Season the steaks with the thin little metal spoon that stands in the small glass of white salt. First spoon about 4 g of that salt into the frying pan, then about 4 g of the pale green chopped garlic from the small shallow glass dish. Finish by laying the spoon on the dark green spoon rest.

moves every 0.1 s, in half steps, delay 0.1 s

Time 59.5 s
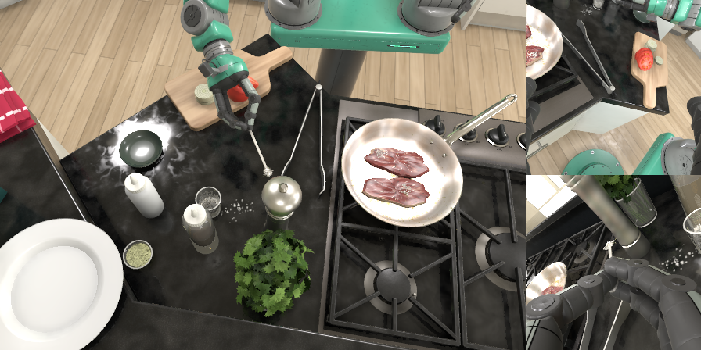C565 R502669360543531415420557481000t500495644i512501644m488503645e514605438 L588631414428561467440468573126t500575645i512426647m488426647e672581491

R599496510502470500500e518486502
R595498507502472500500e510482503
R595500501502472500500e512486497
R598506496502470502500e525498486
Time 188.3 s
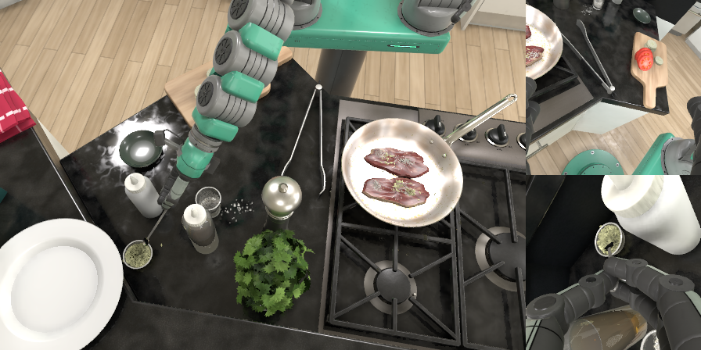C565 R455680320448569450498558582000t500495645i512500645m488503646e509602408 L588631414428561467440468573126t500575645i512426647m488426647e672581491

hold
hold
hold
hold
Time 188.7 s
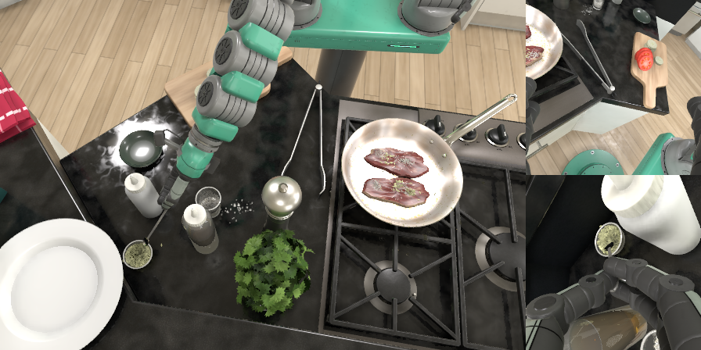C565 R455680320448569450498558582000t500495645i512500645m488503646e509602408 L588631414428561467440468573126t500575645i512426647m488426647e672581491

hold
hold
hold
hold
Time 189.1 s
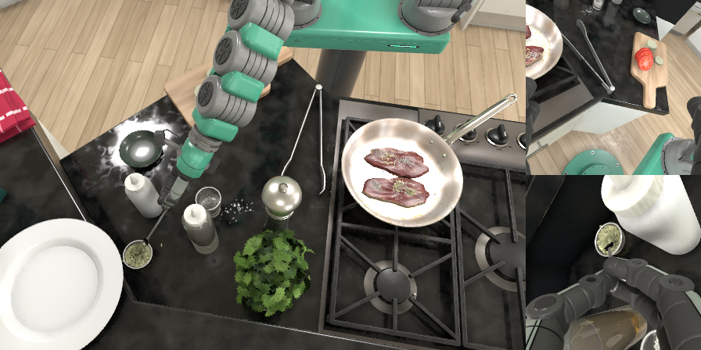C565 R455680320448569450498558582000t500495645i512500645m488503646e509602408 L588631414428561467440468573126t500575645i512426647m488426647e672581491

hold
hold
hold
hold
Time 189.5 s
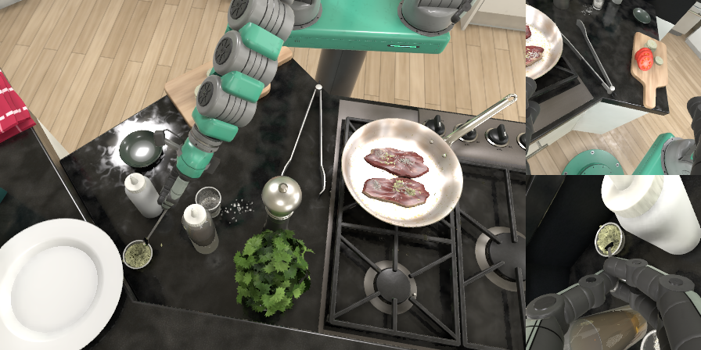C565 R455680320448569450498558582000t500495645i512500645m488503646e509602408 L588631414428561467440468573126t500575645i512426647m488426647e672581491

hold
Rt500511494m500487493
hold
hold
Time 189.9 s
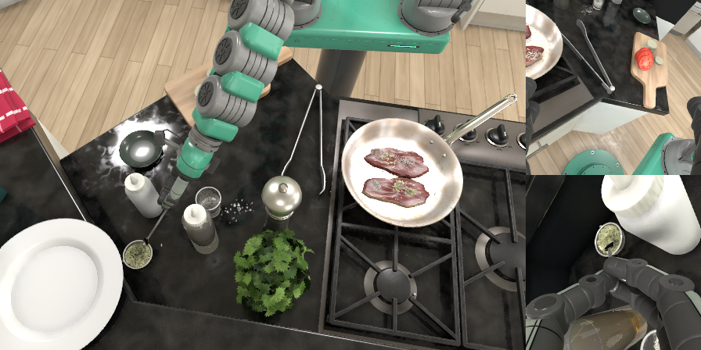C565 R455680320448569450498558582000t500495645i512500645m488503646e509602408 L588631414428561467440468573126t500575645i512426647m488426647e672581491

hold
hold
hold
hold
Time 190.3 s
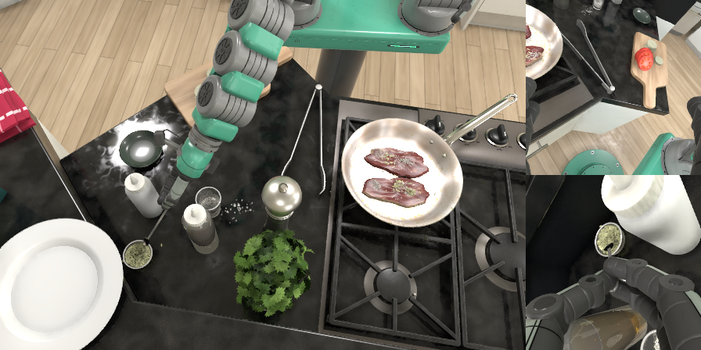C565 R455680320448569450498558582000t500495645i512500645m488503646e509602408 L588631414428561467440468573126t500575645i512426647m488426647e672581491

hold
hold
hold
hold
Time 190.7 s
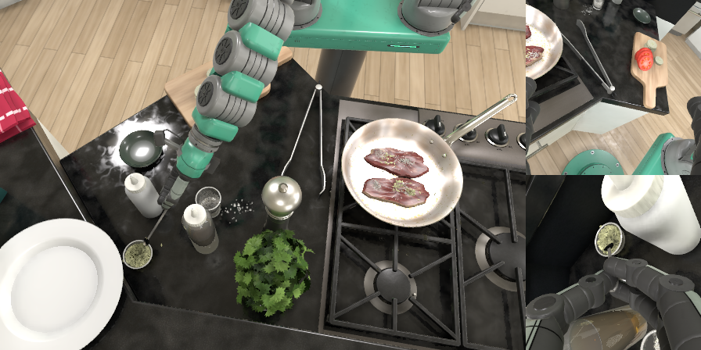C565 R455680320448569450498558582000t500495645i512500645m488503646e509602408 L588631414428561467440468573126t500575645i512426647m488426647e672581491

hold
hold
hold
hold
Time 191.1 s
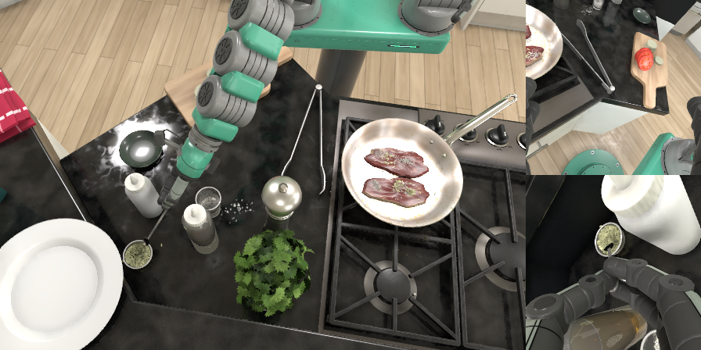C565 R455680320448569450498558582000t500495645i512500645m488503646e509602408 L588631414428561467440468573126t500575645i512426647m488426647e672581491

hold
hold
hold
hold
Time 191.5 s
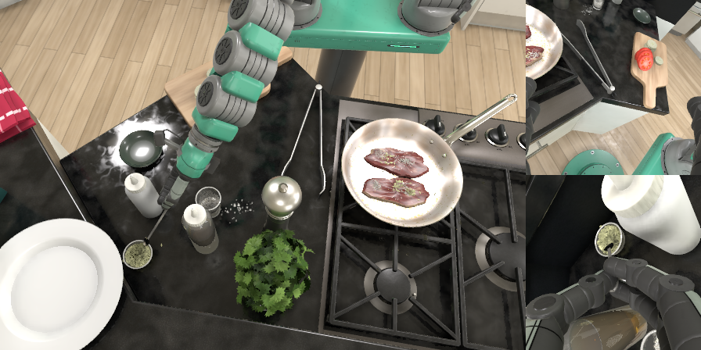C565 R455680320448569450498558582000t500495645i512500645m488503646e509602408 L588631414428561467440468573126t500575645i512426647m488426647e672581491

hold
R499506492497508494500
R497512486497516488500e482512482
R494516480501512490500
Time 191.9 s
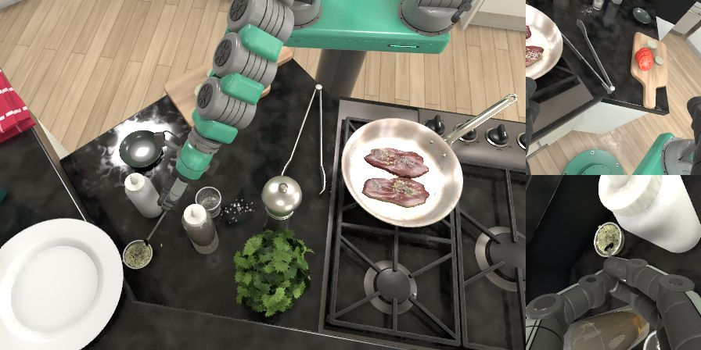C565 R454682318449572452507558581000t500495645i512500645m488503646e507604406 L588631414428560467440468573126t500575645i512426647m488426647e672581491

R490516481505506493500
R487520485
R487520487
R489518491498498504500
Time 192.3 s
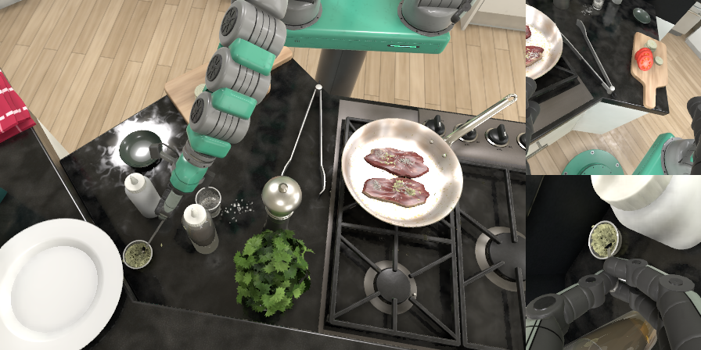C565 R452686315450574455509556582000t500495645i512500645m488503646e504608401 L588631414428560467440468573126t500575645i512426647m488426647e672581491

R493516495495496509500
R498516498494492517500
R502520502494488523500
R502520502496488524500
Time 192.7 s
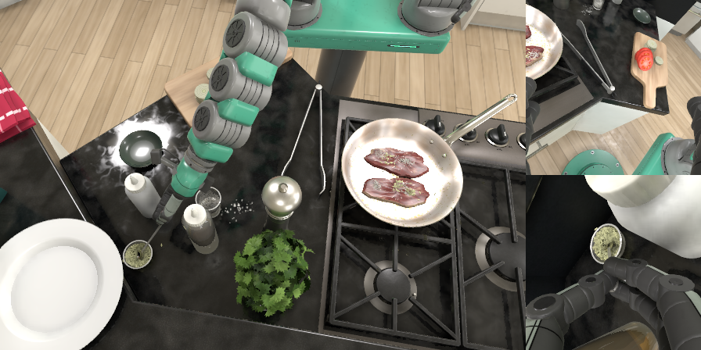C565 R451690314443564449496560580000t500495644i512500645m488503646e509611401 L588631414428561467439468573126t500575645i512426647m488426647e672581491

R500516502498490522500
R502512502498490518500
R501508506497492512500
R503498506497496508500
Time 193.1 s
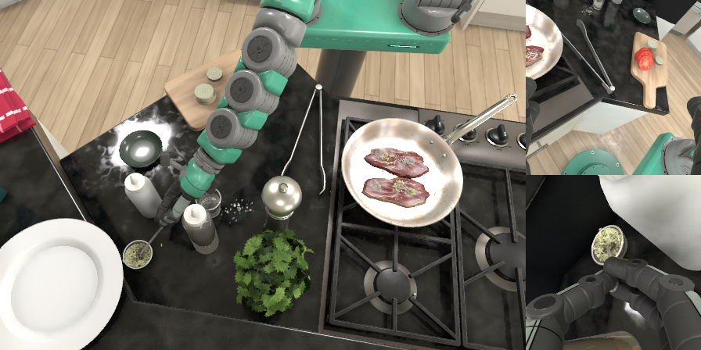C565 R451692315439556444483560578000t500495644i512500645m488503646e517617401 L588631414428561467440468573126t500575645i512426647m488426647e672581491

R505490506495498507500
R504486504495498507500
R505484506497498506500
R509482509499496508500
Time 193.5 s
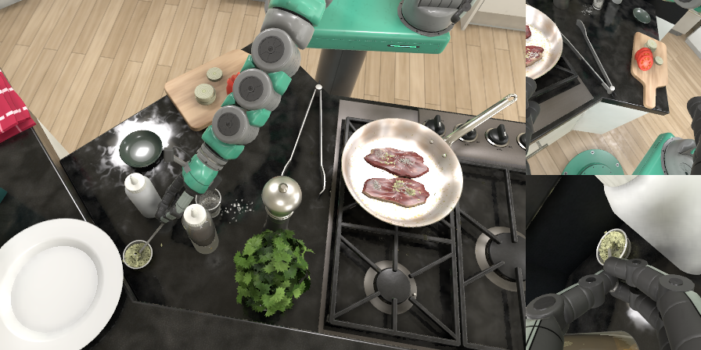C565 R452689316437552442480561576000t500495644i512500645m488503646e523619403 L588631414428561467440468573126t500575645i512426647m488426647e672581491

R512482515501492510500
R512482523501486514500
R515478531502480518500
R518474538502474516500
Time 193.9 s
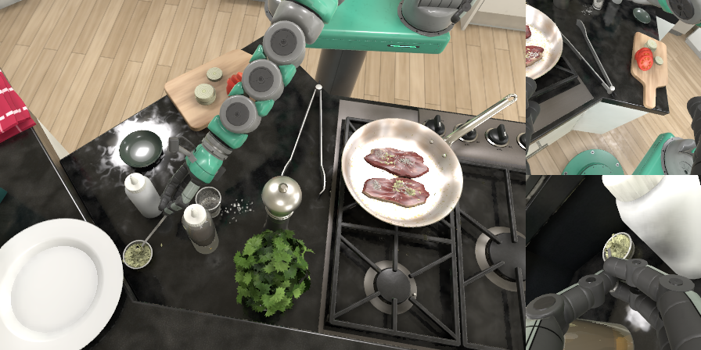C565 R455684320438546436466558574000t500495644i512500645m488503646e532622409 L588631414428561467440468573126t500575645i512426647m488426647e672581491

R517478547503468510500e547532552
R512476557503462506500e519508550
R508464558501454506500e491482547
R508464560500448502500e458458544
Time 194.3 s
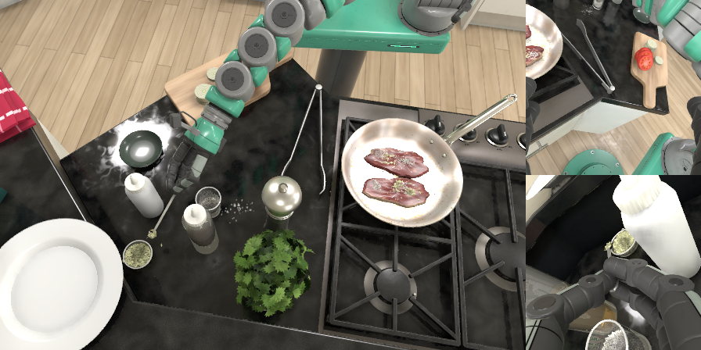C565 R458679331455543422444554562000t500495645i512500645m488503646e538626419 L588631414428561467440467573126t500575645i512426647m488426647e672581491

R512466561500444500500e426434543
R520472558502440498500e400422542
R529472549500438498500e393432539
R542474542498436498500e410462529
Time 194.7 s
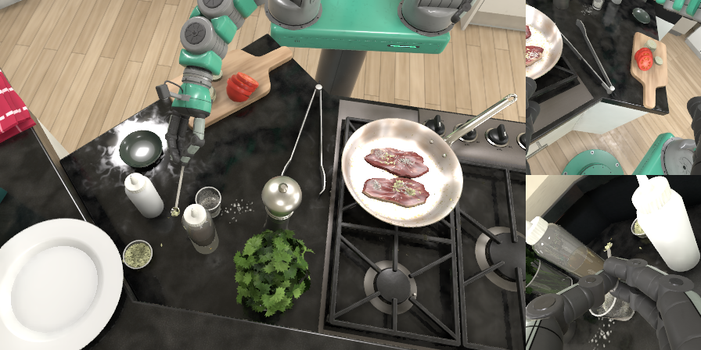C565 R463672343490543410423554534000t500495645i512500645m488503646e521612428 L588631414428560467440467573126t500575645i512426647m488426647e672581491

R556480537498438498500e420474522
R571488531498440498500e435484512
R585490524498442496500
R598494517498444496500e466492499
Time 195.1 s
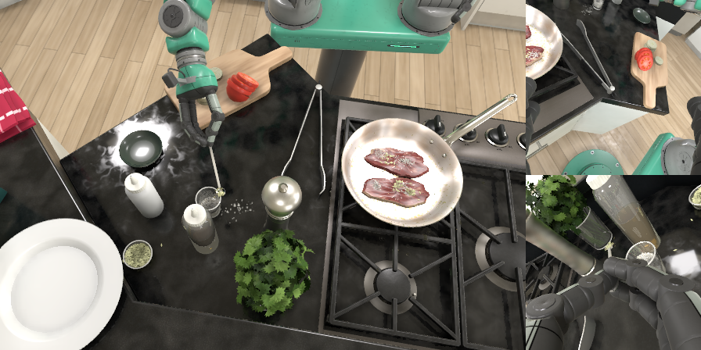C565 R481669351532542415416554496000t500495645i512500645m488503646e511609431 L588631414428561467440468573126t500575645i512426647m488426647e672581491

R608498512496448496500e479492494
R617498507496450496500e489488493
R623502506496454496500e491480493
R627504504496458496500e503482490
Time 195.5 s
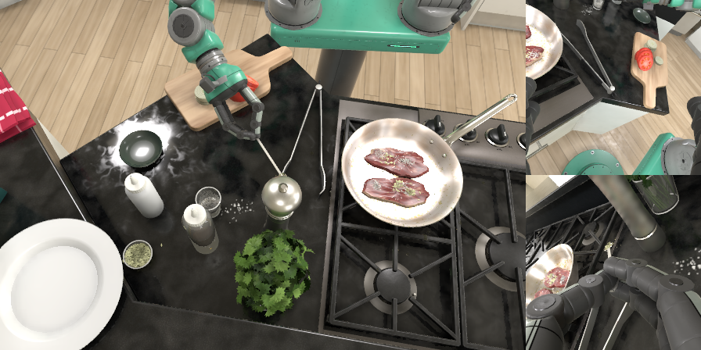C565 R503669353556539427422555470000t500495645i512500645m488503646e509606431 L588631414428561467440468573126t500575645i512426647m488426647e672581491

R631506501498462496500e513486487
R629508499500466498500
R627510500500470500500
R619512502500474500500e559512482
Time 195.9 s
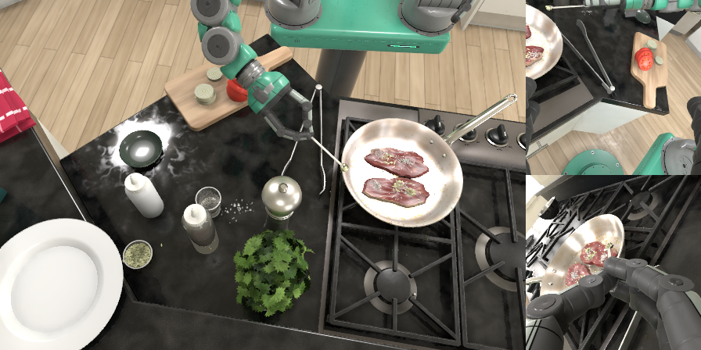C565 R534671354574538445434556450000t500495645i512500645m488503646e516605428 L588631414428561467439468573126t500575645i512426647m488426647e672581491

R613512503500478500500e561514484
R599512504500482500500e557510490
R589510505500488500500e554508497
R571510507500492502500e549504503
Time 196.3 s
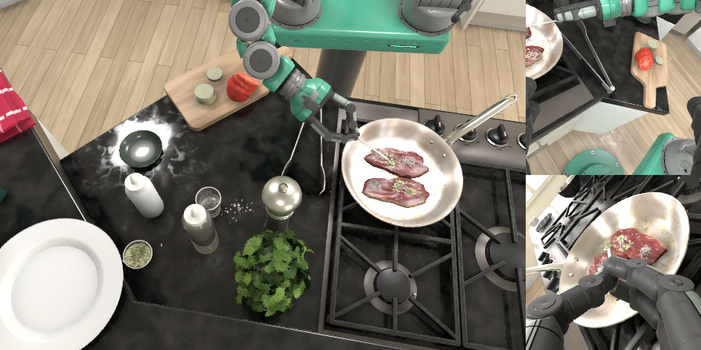C565 R553673355579538453439556443000t500495645i512500645m488503646e529607426 L588631414428561467439468573126t500575645i512426647m488426647e672581491

R555508509e543502506
R533504505
R514500503
hold
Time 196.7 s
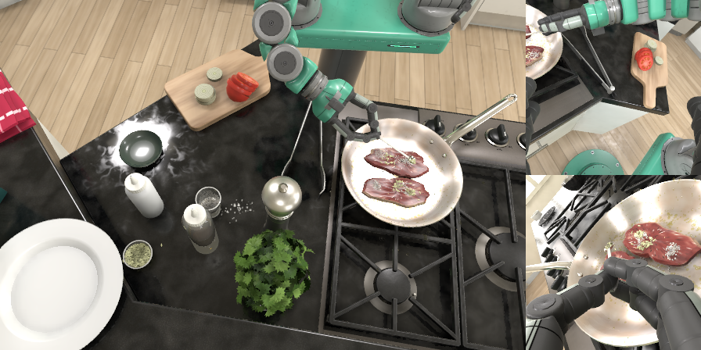C565 R561674356580539454440555442000t500495645i512500645m488503646e535607427 L588631414428561467440468573126t500575645i512426647m488426647e672581491

hold
hold
hold
hold
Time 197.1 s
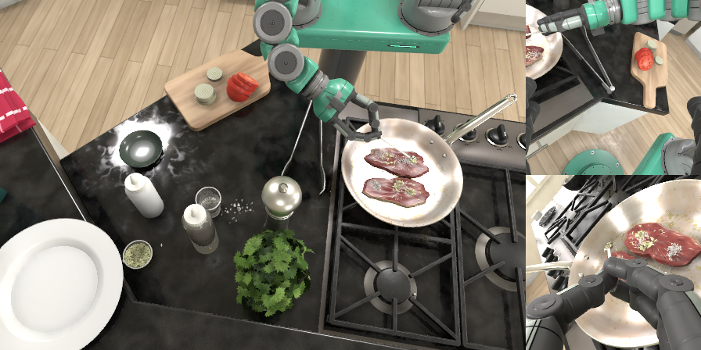C565 R561674356580539454440555442000t500495645i512500645m488503646e535607427 L588631414428561467440468573126t500575645i512426647m488426647e672581491

hold
hold
hold
hold
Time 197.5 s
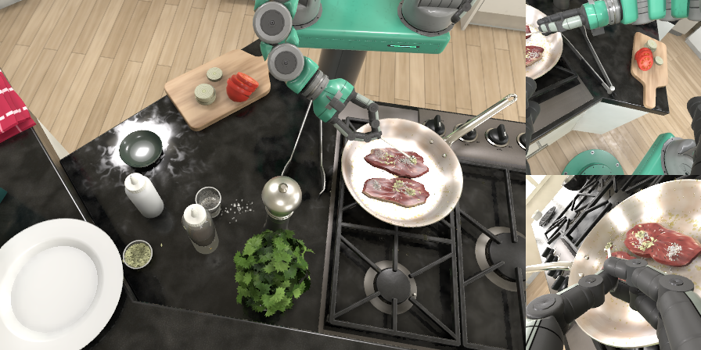C565 R561674356580539454440555442000t500495645i512500645m488503646e535607427 L588631414428561467440468573126t500575645i512426647m488426647e672581491

hold
hold
hold
hold
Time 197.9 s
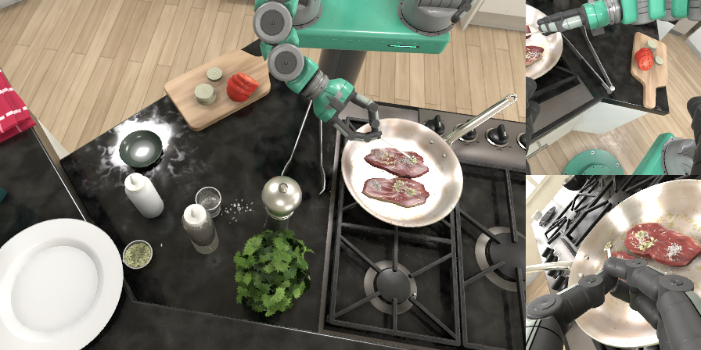C565 R561674356580539454440555442000t500495645i512500645m488503646e535607427 L588631414428561467440468573126t500575645i512426647m488426647e672581491

hold
hold
hold
hold
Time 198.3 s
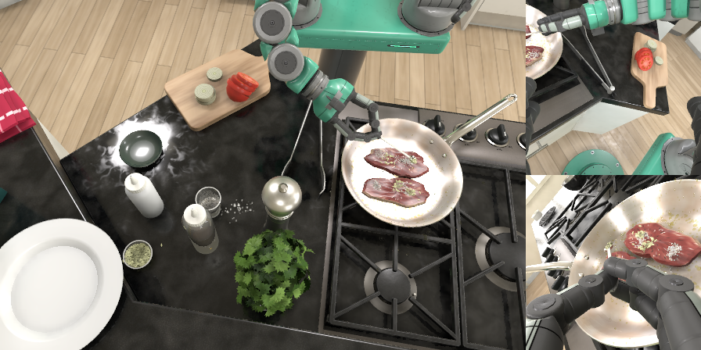C565 R561674356580539454440555442000t500495644i512500645m488503646e535607427 L588631414428561467440468573126t500575645i512426647m488426647e672581491

hold
hold
hold
hold
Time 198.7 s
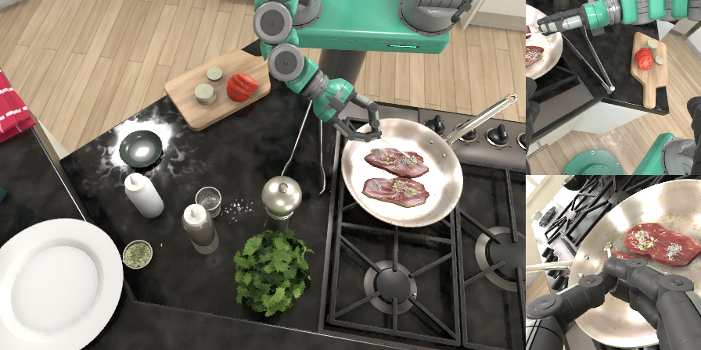C565 R561674356580539454440555442000t500495644i512500645m488503646e535607427 L588631414428561467440468573126t500575645i512426647m488426647e672581491

hold
hold
hold
hold
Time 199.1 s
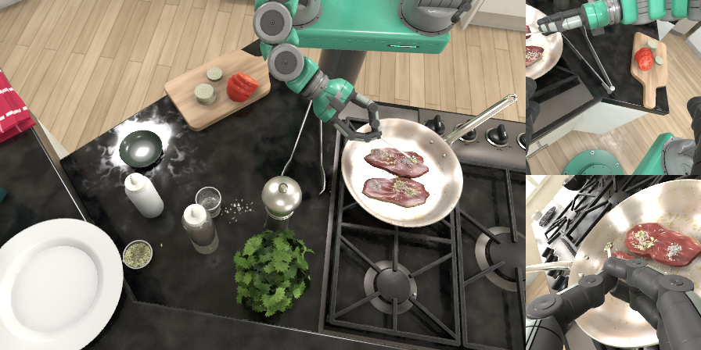C565 R561674356580539454440555442000t500495645i512500645m488503646e535607427 L588631414428561467440468573126t500575645i512426647m488426647e672581491

hold
hold
hold
hold
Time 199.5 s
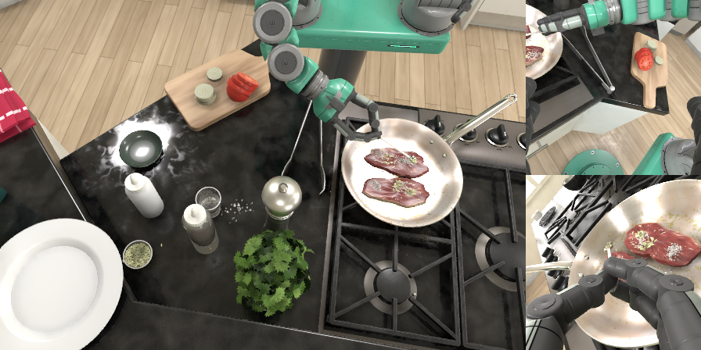C565 R561674356580539454440555442000t500495644i512500645m488503646e535607427 L588631414428561467440468573126t500575645i512426647m488426647e672581491

hold
hold
hold
hold
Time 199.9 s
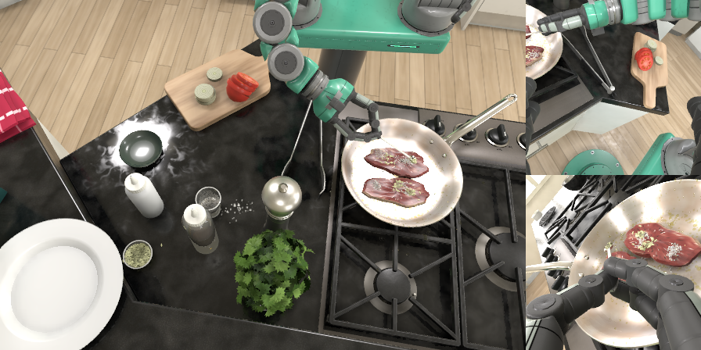C565 R561674356580539454440555442000t500495645i512500645m488503646e535607427 L588631414428561467440468573126t500575645i512426647m488426647e672581491

hold
hold
hold
hold
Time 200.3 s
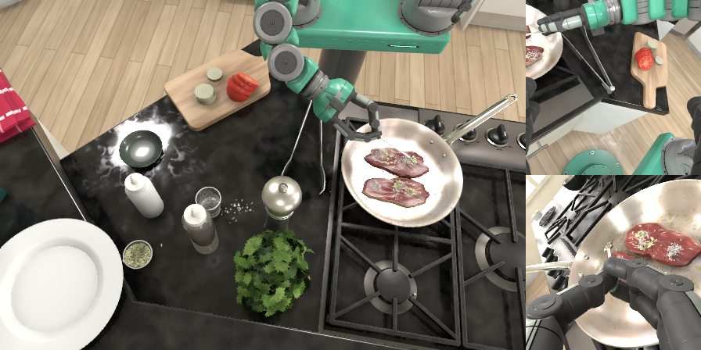C565 R561674356580539454440555442000t500495645i512500645m488503646e535607427 L588631414428561467440468573126t500575645i512426647m488426647e672581491

hold
hold
hold
hold
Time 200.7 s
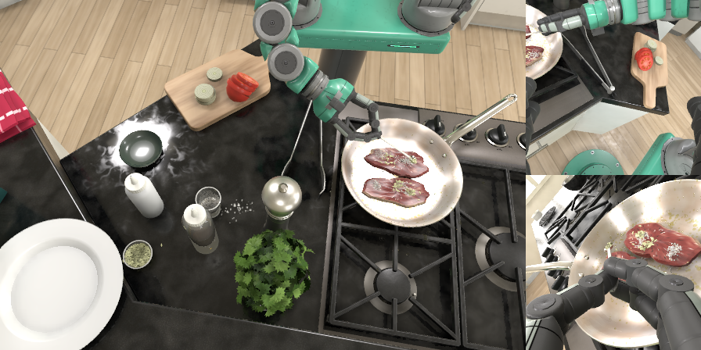C565 R561674356580539454440555442000t500495645i512500645m488503646e535607427 L588631414428561467440468573126t500575645i512426647m488426647e672581491

hold
hold
R499504494483488512500
R497508490464474524500
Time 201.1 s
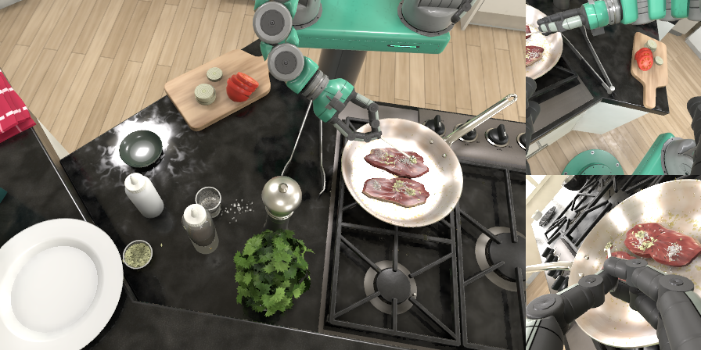C565 R561674356580540455440550438000t500495645i512500645m488503646e535608426 L588631414428561467440468573126t500575645i512426647m488426647e672581491

R497508490449466533500e492506485
R499504494437462536500e499504492
R502500498425460539500e500500498
R502500502420458542500e506502501
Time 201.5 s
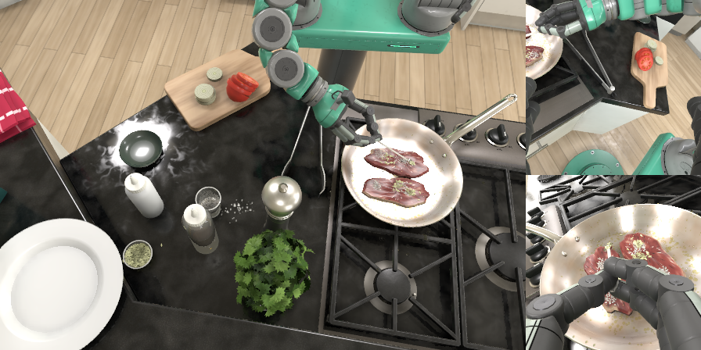C565 R561675354581542459454501411000t500495644i512500645m488503646e535609424 L588631414428561467439468573126t500575645i512426647m488426647e672581491

R504498504418456542500e518512502
R505498506416454542500e518514502
R505500506418454542500e492490499
R502502504420454540500e474476497
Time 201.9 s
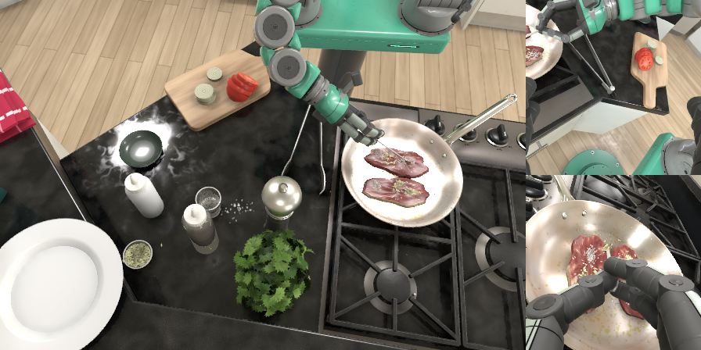C565 R562675355581542460499433426000t500495645i512500645m488503646e536609425 L588631414428561467440468573126t500575645i512426647m488426647e672581491

R502502504425456537500e486488497
R500502504433462535500e494494501
R500502504444468528500e496494500
R502502502456474520500
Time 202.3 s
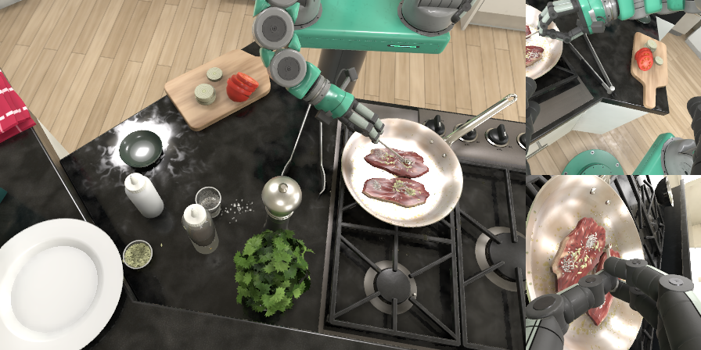C565 R562676356582543462532411467000t500495644i512500645m488503646e533607424 L588631414428561467440468573126t500575645i512426647m488426647e672581491

R498500502469484513500
R492496501480492506500e488496499
R478494498492498501500e466486499
R464492498502504498500e458484498
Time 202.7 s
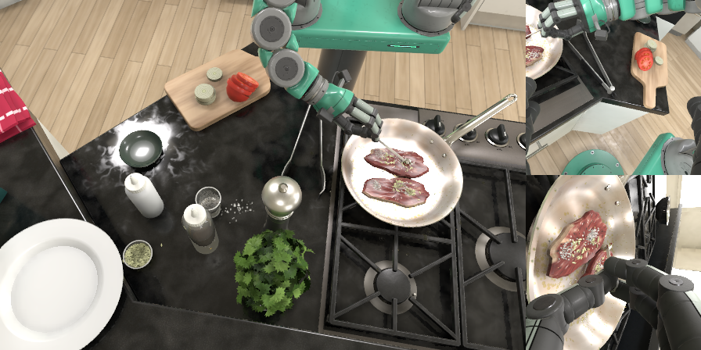C565 R559675356582542461537409480000t500495644i512500645m488503646e530607424 L588631414428560467440468573126t500575645i512426647m488426647e672581491

R451486497509510493500
R439482496515516488500
R427482495523524484500
R419482494528530481500
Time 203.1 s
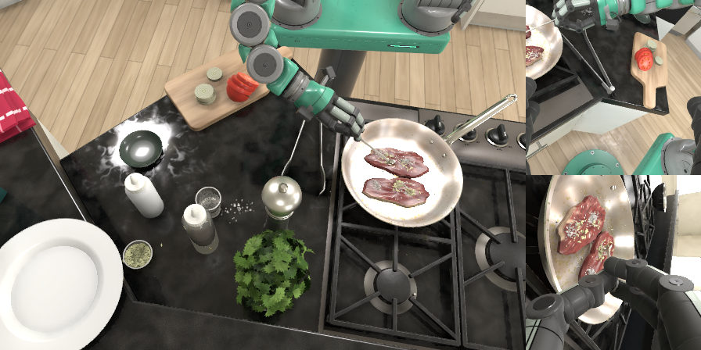C565 R545672355580540455524410463000t500495644i512500645m488503646e519604425 L588631414428560467440467573126t500575645i512426647m488426647e672581491

R411482495532534479500e443486518
R403482495536538474500e444486520
R397484496539544472500
R395486494543548468500
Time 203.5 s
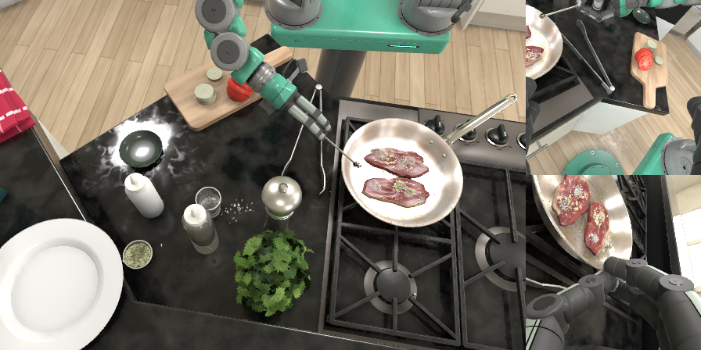C565 R524668354573539443492423437000t500495644i512500645m488503646e506600429 L588631414428560467440467573126t500575645i512426647m488426647e672581491

R393488492545552463500
R393490494544556461500e453486531
R393492494544560458500e463486534
R395494492542564454500e465486534
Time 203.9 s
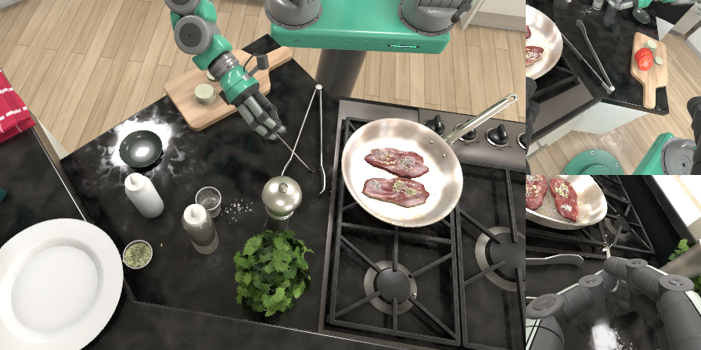C565 R500666352558540429444455430000t500495644i512500645m488503646e494597436 L588631414428560467440467573126t500575645i512426647m488426647e672581491

R399498492539566450500e469488533
R403500491537568450500
R406502489533570447500
R414502486529572445500
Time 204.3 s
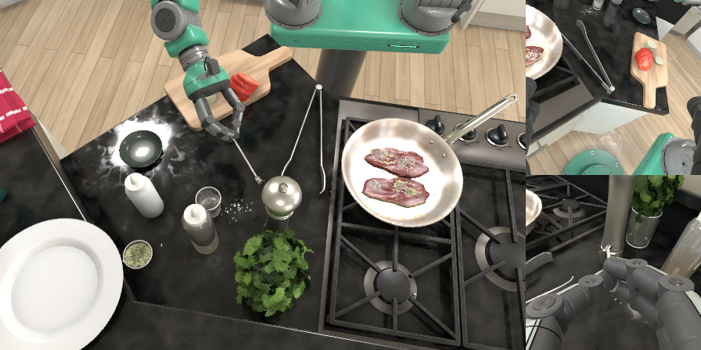C565 R481666350538542418410495456000t500495644i512500645m488503646e487595442 L588631414428560467440467573126t500575645i512426647m488426647e672581491

R424506483525574445500e502490520
R434508480521576448500e512492515
R445512475515576450500e513494511
R457514470511576453500e512496503
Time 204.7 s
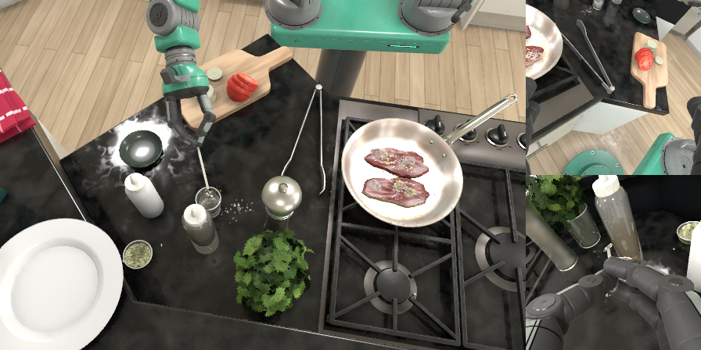C565 R464668345505546411410540516000t500495644i512500645m488503646e487593446 L588631414428560467440468573126t500575645i512426647m488426647e672581491

R468518465510576455500e536500478
R480520460508574459500e567502449
R487522453509572465500e591504425
R495522448509570469500e600510412
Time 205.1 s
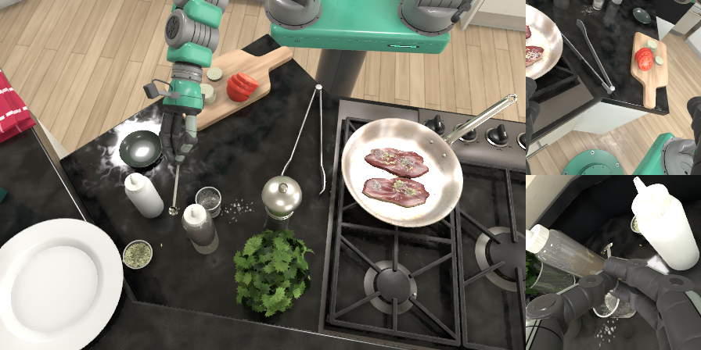C565 R458672338478552418440559554000t500495644i512500645m488503646e496594437 L588631414428561467439468573126t500575645i512426647m488426647e672581491

R503522443507564473500
R506522441508558477500
R505522443510552481500e542524416
R499518448511544487500e517524424
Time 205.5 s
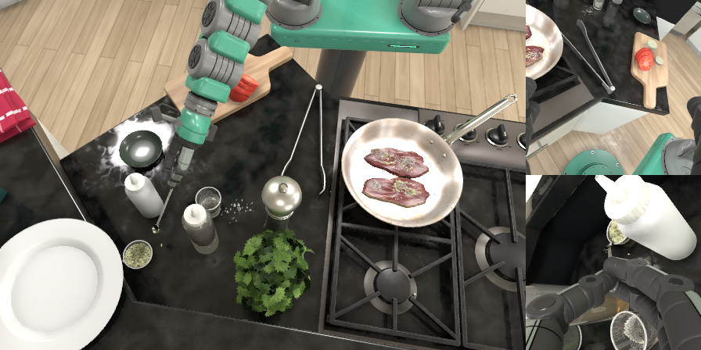C565 R456677325456565438483562577000t500495644i512500645m488503646e508597420 L588631414428561467439468573126t500575645i512426647m488426647e672581491

R492516455509534493500e506526433
R492514463508524497500
R496512478506512499500
R501502490
